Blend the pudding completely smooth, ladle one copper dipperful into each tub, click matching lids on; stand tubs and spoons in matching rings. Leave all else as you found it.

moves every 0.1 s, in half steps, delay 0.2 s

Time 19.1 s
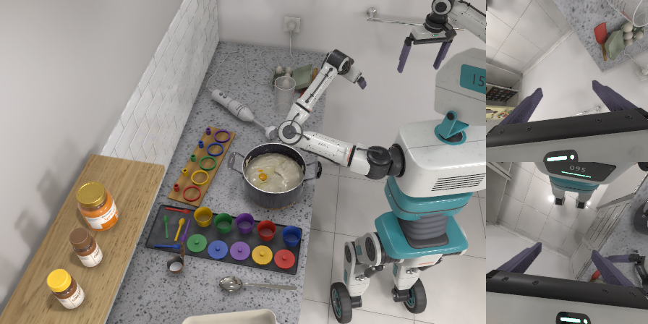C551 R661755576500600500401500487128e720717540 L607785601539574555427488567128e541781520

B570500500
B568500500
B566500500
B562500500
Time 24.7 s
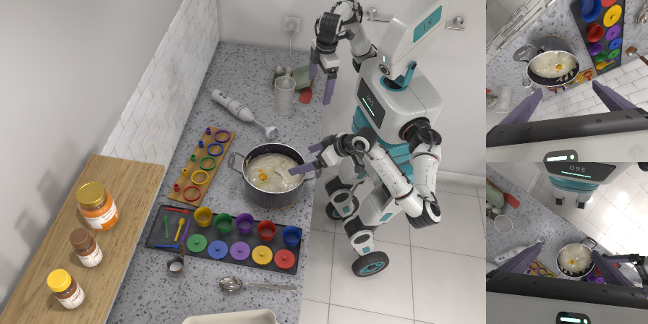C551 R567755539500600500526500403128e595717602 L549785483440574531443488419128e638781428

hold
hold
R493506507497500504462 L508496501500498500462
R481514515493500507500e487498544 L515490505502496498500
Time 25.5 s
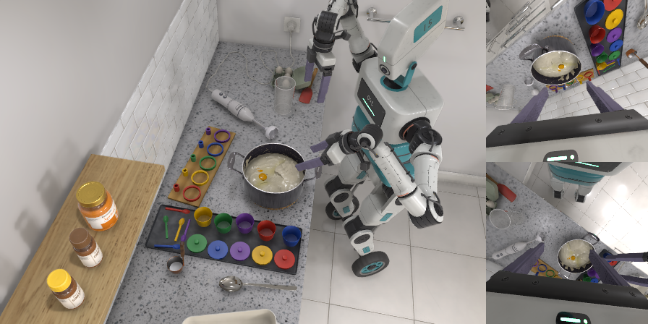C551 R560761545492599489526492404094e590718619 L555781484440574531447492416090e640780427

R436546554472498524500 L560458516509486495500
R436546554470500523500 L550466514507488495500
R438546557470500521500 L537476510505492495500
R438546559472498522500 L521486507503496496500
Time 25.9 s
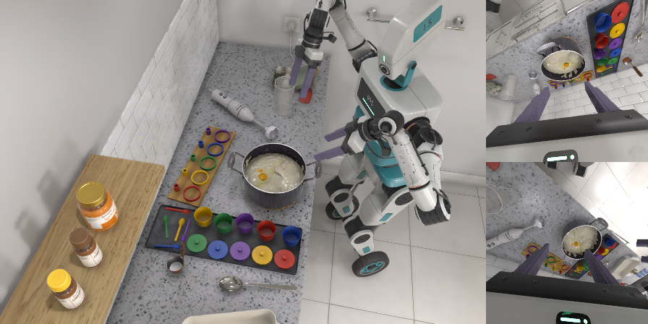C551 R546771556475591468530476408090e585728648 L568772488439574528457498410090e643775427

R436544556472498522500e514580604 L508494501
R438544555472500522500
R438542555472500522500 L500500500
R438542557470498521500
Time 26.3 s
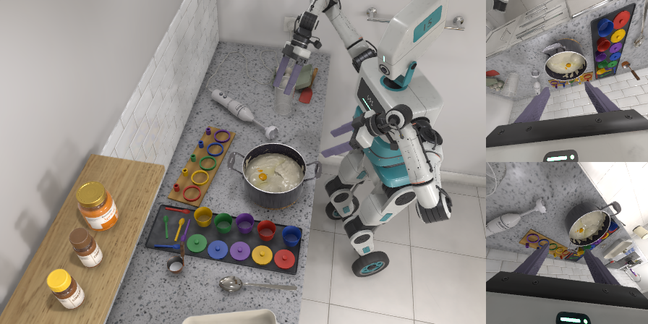C551 R533781569461577449536462415090e587746671 L571770488439574528458500409090e643773427

R438542559472500522500
R442542557475502518500
R449538550482506509500
R454538543490512500500
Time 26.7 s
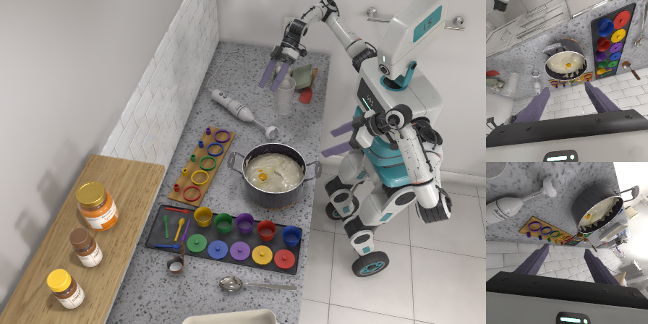C551 R519790581451557434544451425090e594769686 L571770489439574528458500409090e643773427

R462538534500518488500
R469538529506522477500
R473536526510522473500e479466482
R473536526510522473500e477460478
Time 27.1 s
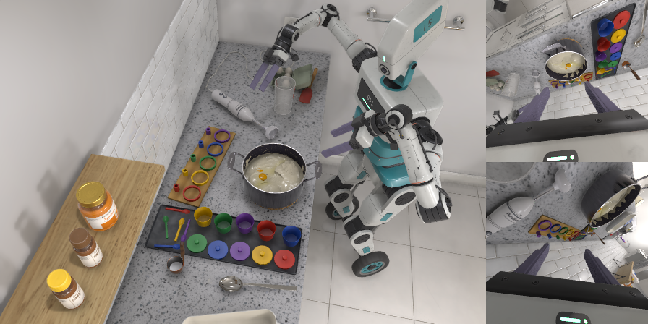C551 R511798590448559439531446422090e594772687 L571770488439575528458500409090e643773427

R473534526510524473500e474464475
R475536526511524471500e468474472
R478536525511522471500e464484472
R478536525510522473500e465480468
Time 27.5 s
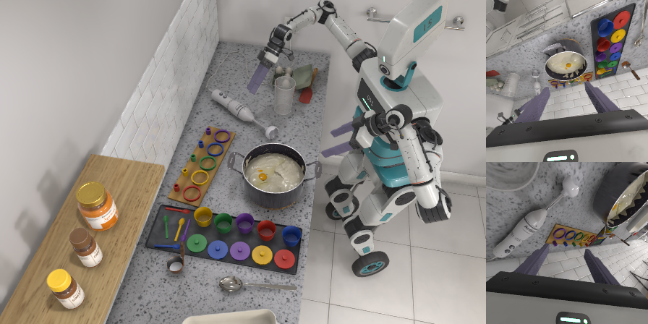C551 R505806595453574453505449414090e589765682 L571770488439575528458500409090e643773427

R477536527510522473500
R477534527510522473500
R478534525510524473500
R478534525511524471500
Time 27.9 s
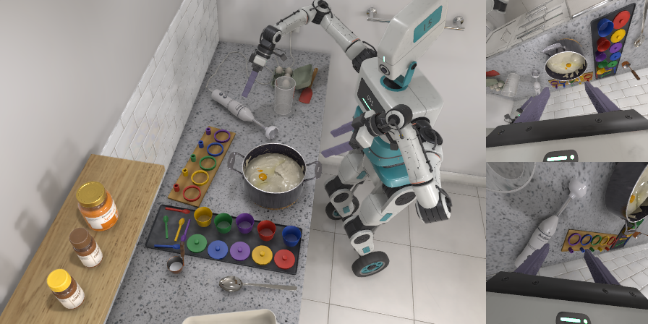C551 R500814601463586466481457412090e581760674 L571770488439575528458500409090e643773427

R480534525510522473500
R480534525510522473500
R480532525510522473500
R478532525510522473500e454510444
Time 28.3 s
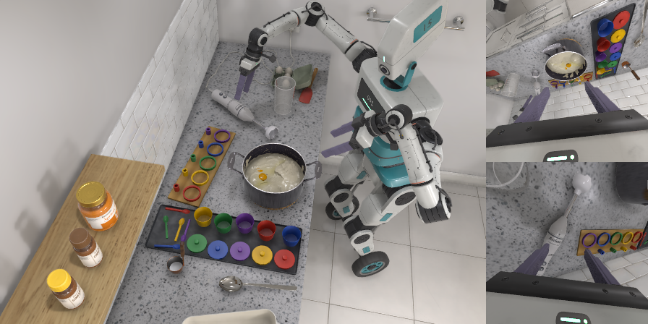C551 R496821607477595478457470415090e573758664 L571770488439575528458500409090e643773427

R478532525512522474500e455518440
R480532523512522474500e456518434
R482528521510522475500e460520433
R485526520507520479500e462524433
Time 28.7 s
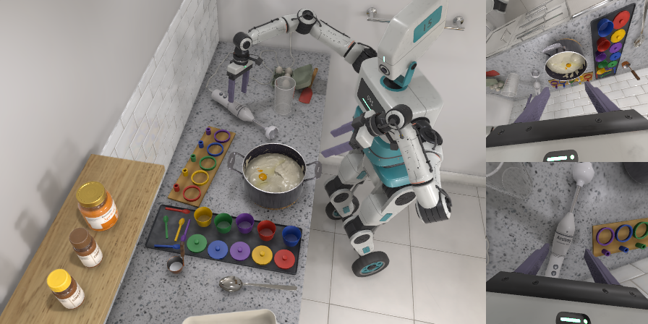C551 R491828612495599488439488422090e563761651 L571770488439575528458500409090e643773427

R487518516507514485500
R490510509506508491500
hold
hold
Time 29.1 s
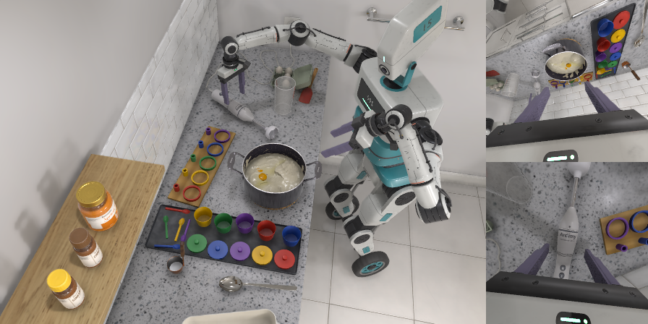C551 R489832615507599493430500428090e557766639 L571770488439575528458500409090e643773427

R500500502
hold
R500502502
R500514502
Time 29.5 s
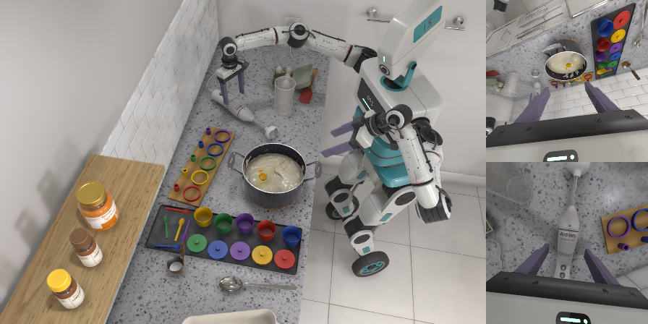C551 R489833615507600493430500429090e557766639 L571770488439575528458500409090e643773427

R500530502
R500550500
R502564500
R502564498
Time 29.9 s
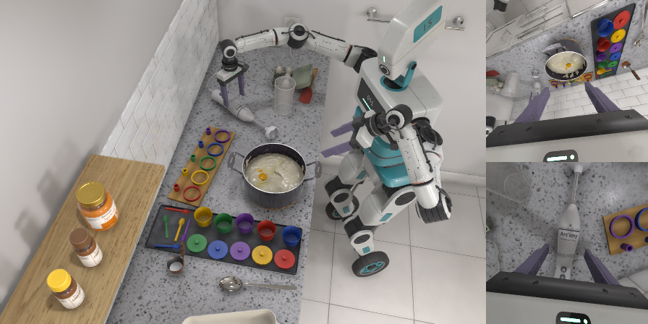C551 R489839615507600493430500429090e556768640 L571770488439575528458500409090e643773427

R503554496
R505540497
R502526498
R500512500
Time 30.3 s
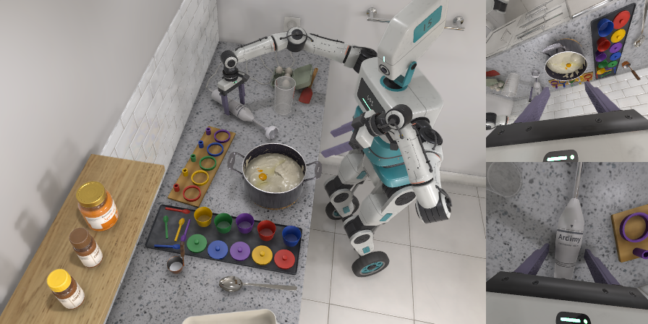C551 R490851615507600493430501429090e556774641 L571770488439575528458500409090e643773427

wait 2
R500500500500500500460
R500500500500500500460
R500500500500500500460
R500500500500500500460
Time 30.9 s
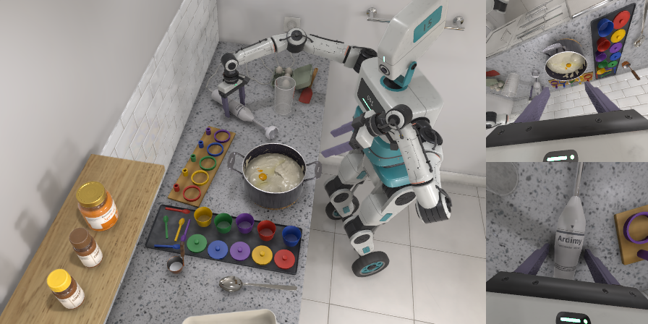C551 R490852615507600493430500429089e556774641 L571770488439575528458500409090e643773427

R500500500500500500460
R500500500500500500490
R500494500500500500490e502490498
R500484500500500500490
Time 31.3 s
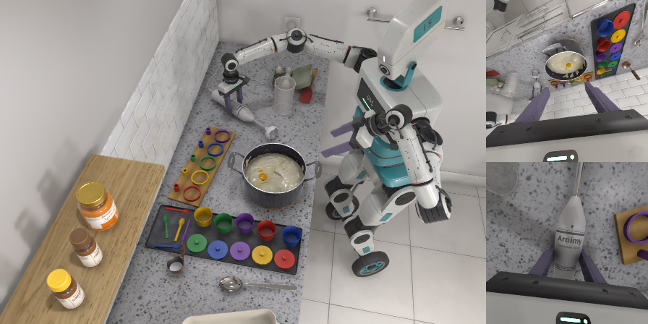C551 R490852615507600493430500429058e556774641 L571770488439575528458500409090e643773427

R500464500
R500442498
R500434498
R500448500
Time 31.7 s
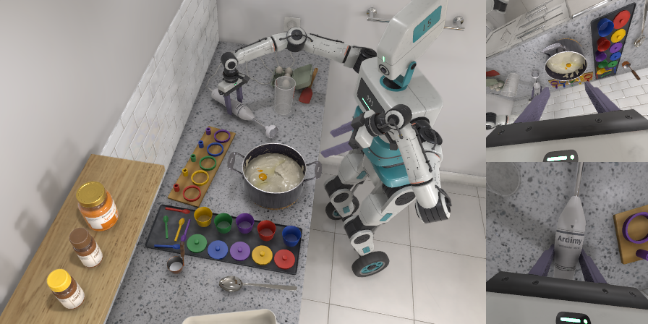C551 R490848615508599493430501429058e556771641 L571770489439575528458500409090e643773427

R500470500
hold
hold
hold
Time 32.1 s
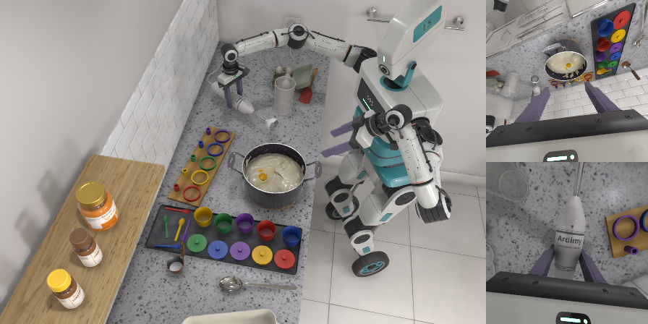C551 R490840615507599493430500429058e557769641 L571770489439575528458500409090e643773427

R502486490499496504500
R504476476501492508500
R507456457500484514500e512464512
R510442437499478518500e518454511
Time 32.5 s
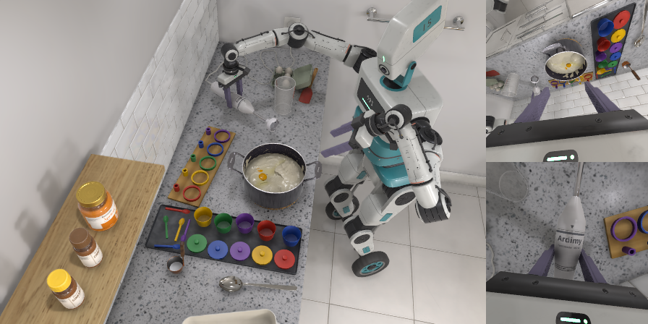C551 R490838613505600494432499427058e557767642 L571770489439575528458500409090e643773427

R513432423500474522500e519452507
R514428415500472524500e518454501
R514424413498472526500e517456497
R514424415498472524500e516458490
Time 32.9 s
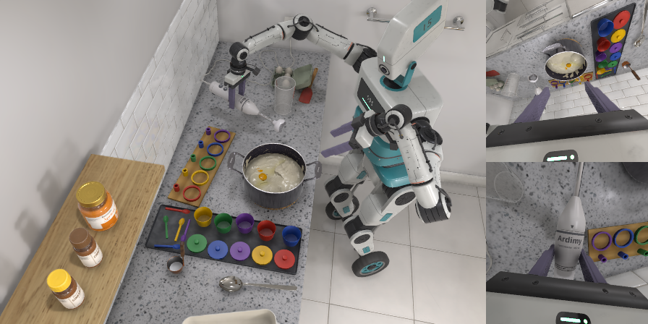C551 R492825597490599493448489415058e561757644 L571770488439575528458500409090e643773427

R514424415500470524500e513462484
R514426413500470526500e513462482
R516426413500472526500e514464478
R514424413500472526500e512466474
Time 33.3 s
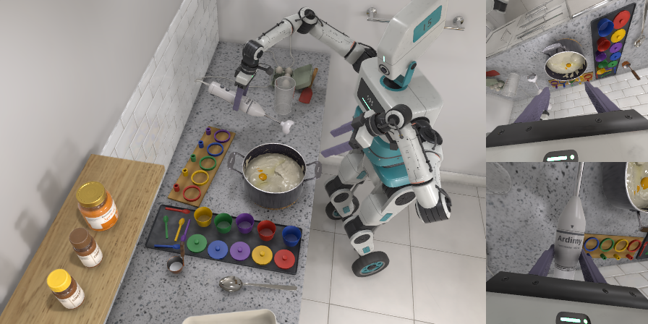C551 R495810578473596489471481406058e564748641 L571770488439575528458500409090e643773427

R514424413500472526500e513468472
R514424413500472526500e513468470
R516422413500472526500e511470467
R516422411500470526500e511474467
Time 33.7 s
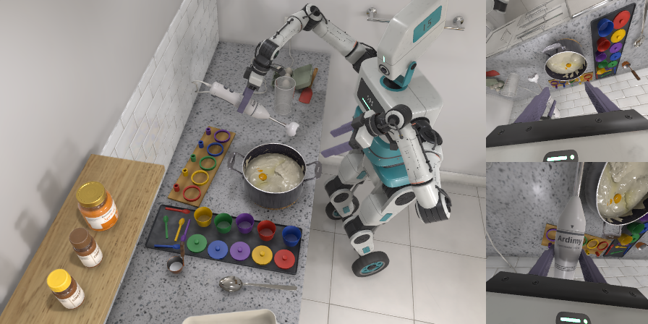C551 R497795559458589482495478403058e567741634 L571770488439575528458500409090e643773427

R516424411498470526500e512476465
R516424413498472526500e514478466
R517428420497472528500e513480472
R518438428495472528500e509486483
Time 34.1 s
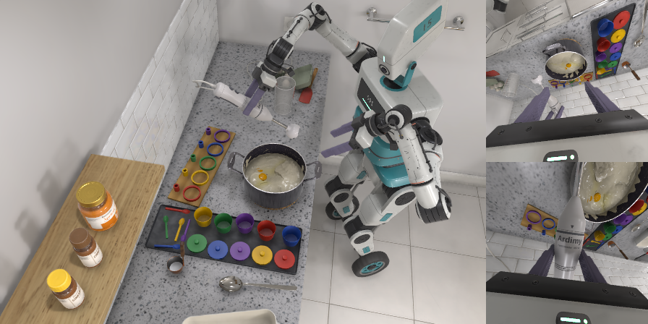C551 R501779539447580471521479405058e569736626 L571770488439575528458500409090e643773427

R518452440492474527500e506492503
R516466454488474526500e503498519
R516472462486474526500
R518476464486474524500
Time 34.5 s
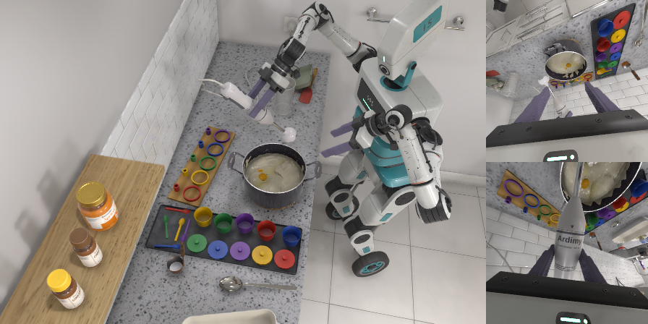C551 R504769526439566455544481412058e570734626 L571770488439575528458500409090e643773427

R520476465486474524500
R520476465486474524500
R522476465486474524500
R522476465486474526500
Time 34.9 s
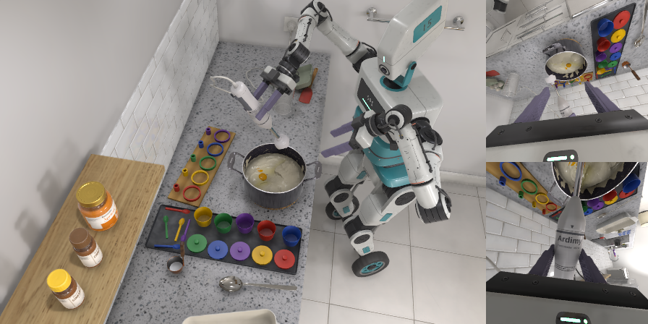C551 R508765518439548437563482425058e569737632 L571770488439575528458500409090e643773427

R522476465486476526500e492516515
R524478465486474524500e488520512
R526478466486474524500e482530511
R524480467486476524500e477538506
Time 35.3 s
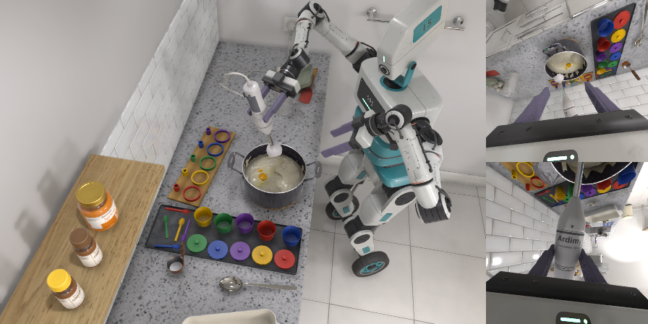C551 R512760510445530422579489440058e567741636 L571770488439575528458500409090e643773427

R521492471486478522500e473548504
R518508477489480518500
R513536484494486513500
R508554491497494508500
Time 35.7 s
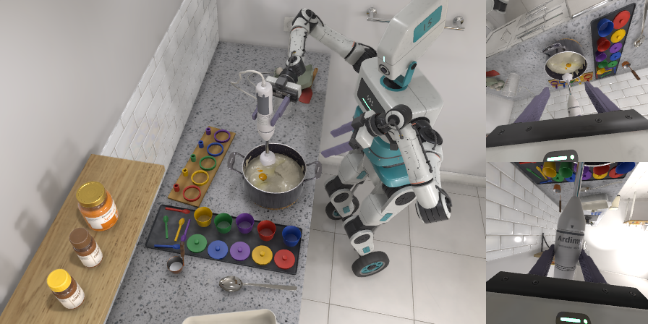C551 R517759503456513411589497455058e561752637 L571770488439575528458500409090e643773427

R505552497
R502534500500498502500
R504514501
hold
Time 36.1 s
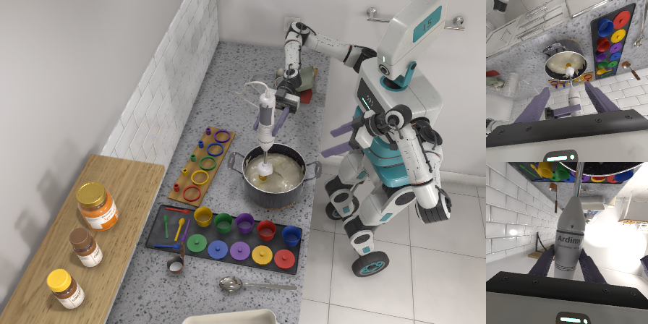C551 R517770502458510410591500458058e556765637 L571770488439575528458500409090e643773427

hold
hold
hold
hold
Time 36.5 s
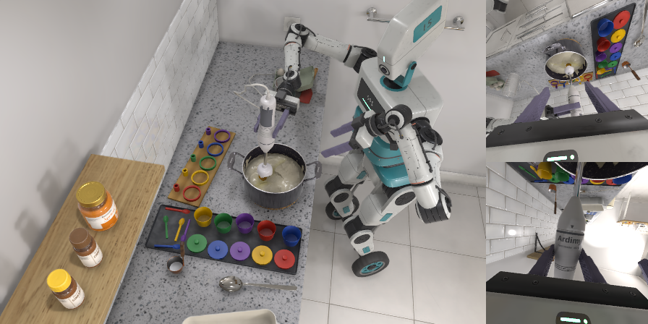C551 R518771502459511410591500458058e556766637 L571770488439575528458500409090e643773427

R502494500
hold
hold
hold
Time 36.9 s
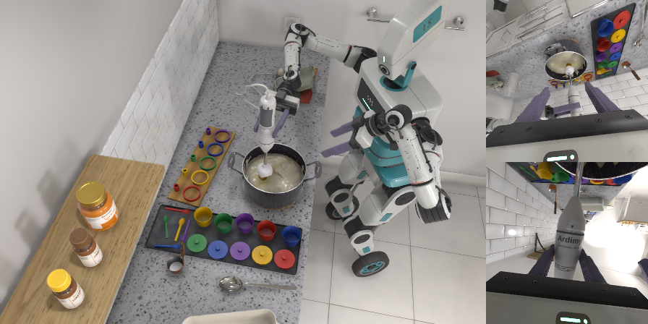C551 R518771502459511410591500458058e556766637 L571770488439575528458500409090e643773427

hold
hold
hold
R502510502 L491498505500500500485
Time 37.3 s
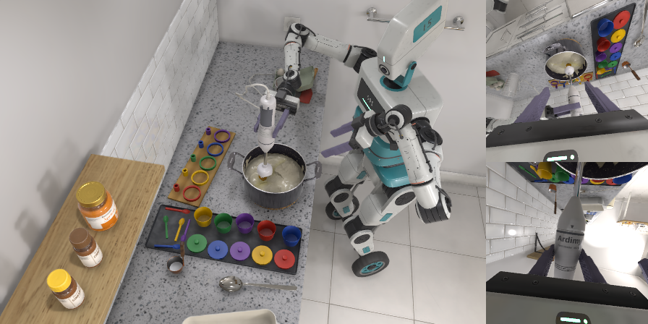C551 R518771502459511410591500458058e556766637 L571770488439575528458500409090e643773427

R502526502 L476498510
R500542502 L452498519
R500548502 L431496525
R502550502 L416496531
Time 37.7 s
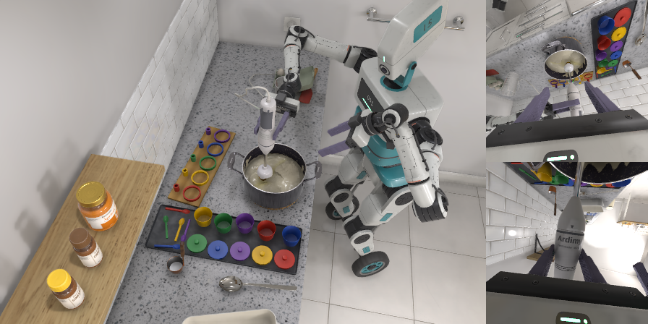C551 R518776502458510410591500458058e555771638 L565770490440575528458500409077e637772429

R502548502e496538499 L407494536
R502536500 L403494537
R502522500 L403494535
R502508500 L407498534e445486542
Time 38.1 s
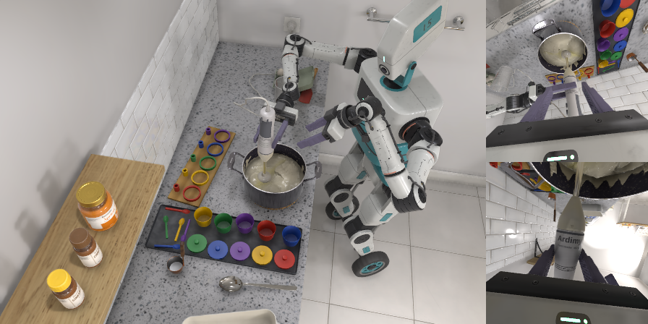C551 R518787502458510410591500458058e554781638 L545769498440575528458500409075e621769437

L412500532
L422510530
L437522526
L452530521
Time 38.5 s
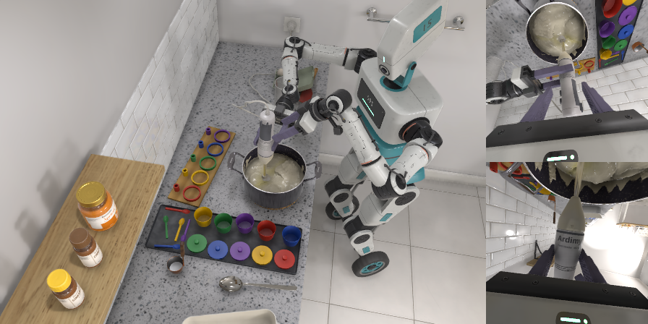C551 R518788502458511410591500458058e554782638 L526770505440575528458500409075e609767446

L465532515
L478524511
L489514506502500502500
L497506504
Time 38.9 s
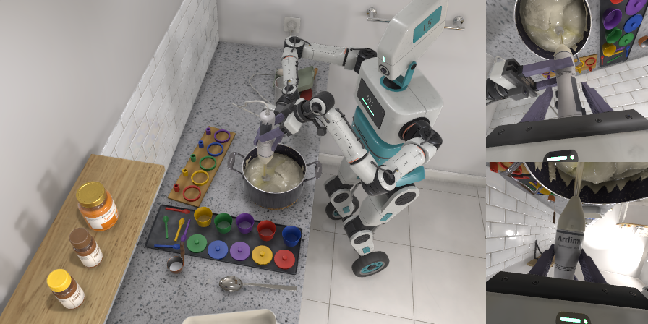C551 R518788502459511410591500458058e554782638 L518776509440575528458500409075e605770450

hold
L500498500
hold
hold
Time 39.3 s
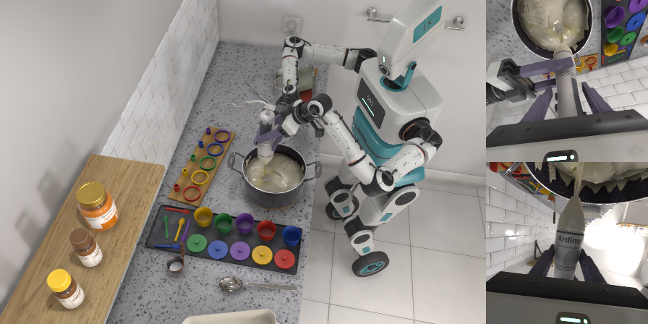C551 R518788502459511410591500458058e554782638 L517777509439574528458500409075e605771450

L502500500500500500460
L502500500500500500460
L502498500500500500460
L502498500500500500460
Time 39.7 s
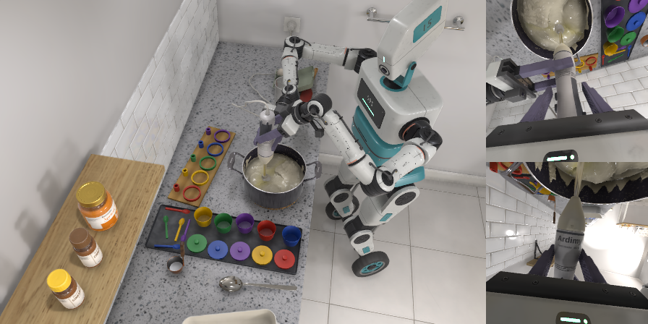C551 R518788502459511410591500458058e554782638 L517777509439574528458500409067e605771450

L502498500500500500490
L502498500500500500490
L502498500500500500490
hold
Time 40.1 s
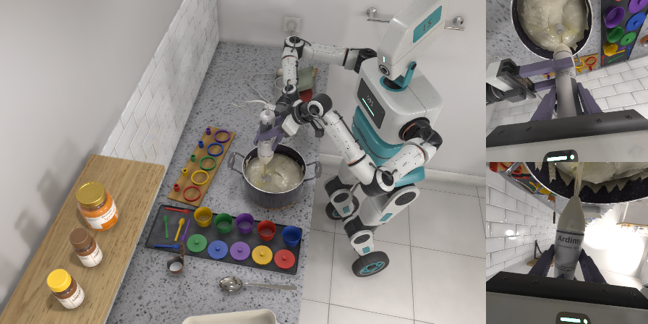C551 R518788502459511410591500458058e554782638 L517777509439574528458500409051e605771450

hold
hold
hold
hold
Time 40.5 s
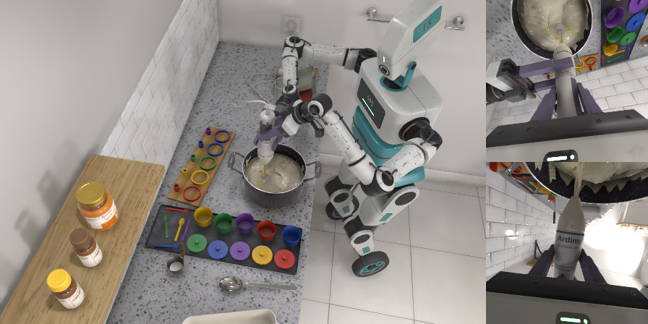C551 R518788502459510410591500458058e554782638 L517777509439574528458500409051e605771450

hold
hold
hold
hold
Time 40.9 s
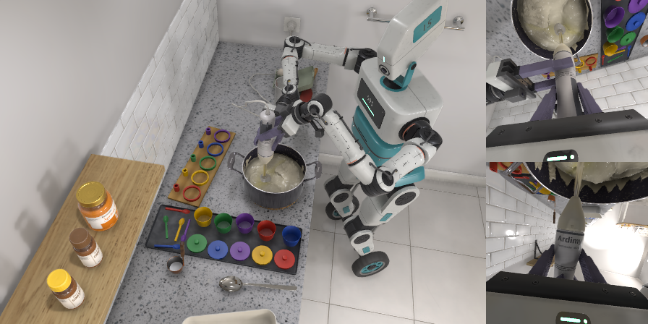C551 R518788502459510410591500458058e554782638 L517777509439574528458500409051e605771450

L502498500500500500515
hold
hold
hold
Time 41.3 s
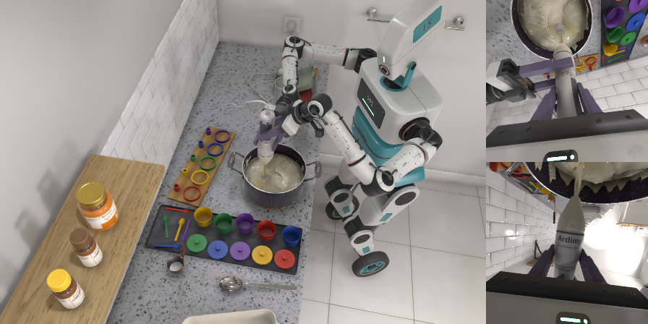C551 R518788502459510410591500458058e554782638 L517777509439574528458500409051e605771450

hold
hold
R502488500 L500494500
R502472500 L500476502
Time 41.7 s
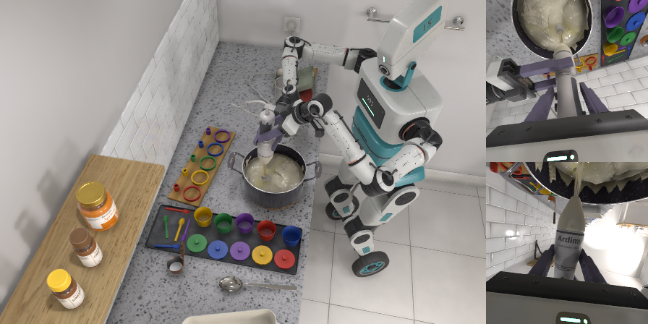C551 R517788502459511410591500458058e554782638 L517777509439574528458500409066e605770450

R502452502 L501456504
R498432510 L500436510
R492430525 L494436525
R484456550 L484462550e478462545
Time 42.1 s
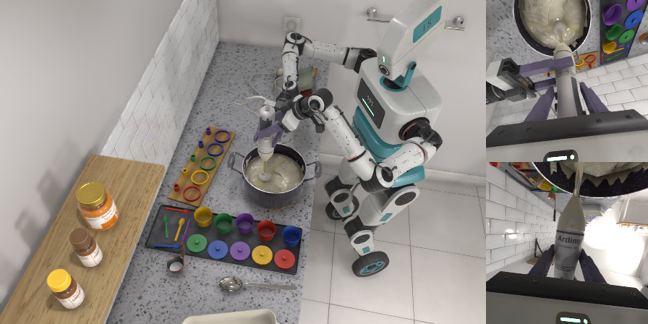C551 R517780503459511410591500458058e555774639 L517768510439574528458500409066e603765453

R480492562 L478494559e477478541
R482520546 L483524544
R493538521 L493542521
R502550502 L499552504
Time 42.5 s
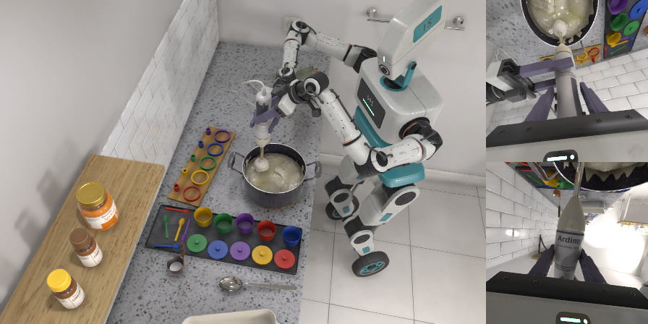C551 R513777514458510410591500458058e559770648 L513766520440575528458500409066e599761461

R502548498 L500548500
R502536500 L502538502
R502522500 L502524500
hold
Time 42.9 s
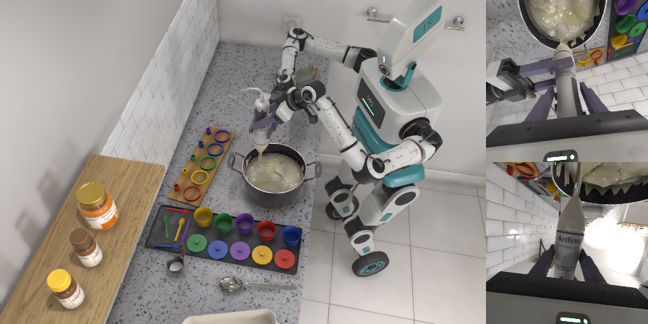C551 R513787514458510410591500458058e558780649 L513776521439574528458500409066e599767458

L502502500
R502496500 L502500502500500500460
L502500502500500500460
L502500500500500500460
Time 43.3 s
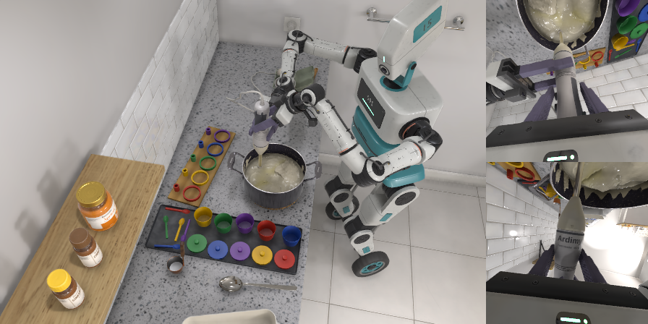C551 R513788514459511410591500458058e558781649 L513777521439574528458500409066e599768457

hold
L502498500500500500460
L502498502500500500490
L502498502500500500490
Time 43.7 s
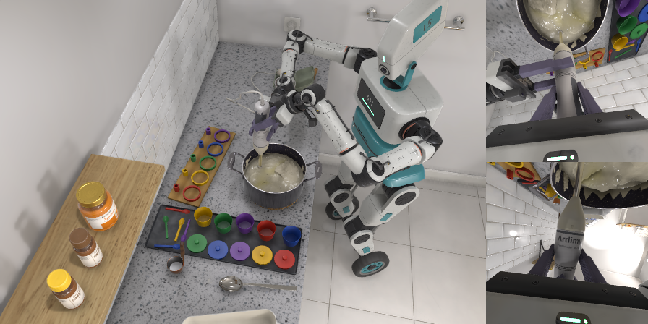C551 R514788514459510410591500458058e558781649 L513777521439574528458500409051e599768457

L502498500500500500490
hold
hold
hold
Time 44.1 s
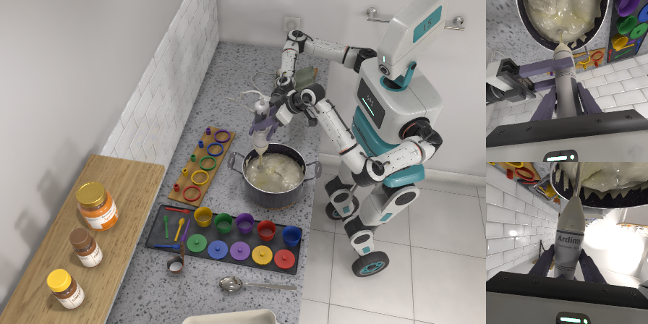C551 R514788514459510410591500458058e558781649 L513777521439574528458500409051e599768457

hold
hold
hold
hold
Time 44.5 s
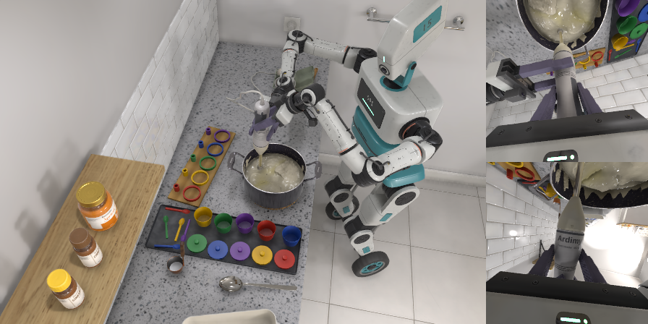C551 R514788514459510410591500458058e558781649 L513777521439574528458500409051e599768457

hold
hold
hold
hold
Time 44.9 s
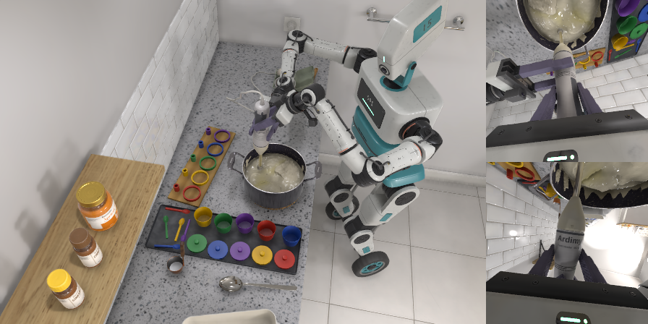C551 R514788514459510410591500458058e558781649 L513777521439574528458500409051e599768457

hold
hold
hold
R518494499 L522494500
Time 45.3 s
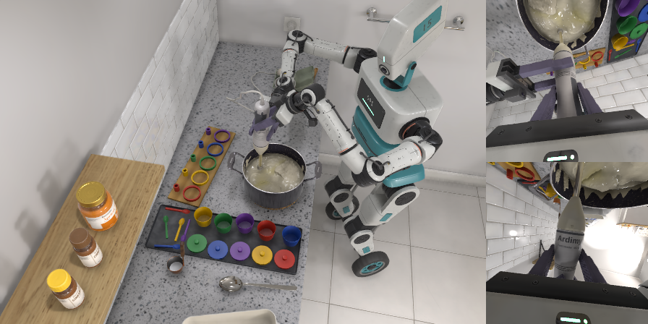C551 R514788514459510410591500458058e558781649 L513777521439574528458500409051e599768457

R539490496e501498504 L541492497
R552490492e500496500 L554490493
R555490489 L556490491
R547492485 L549494488
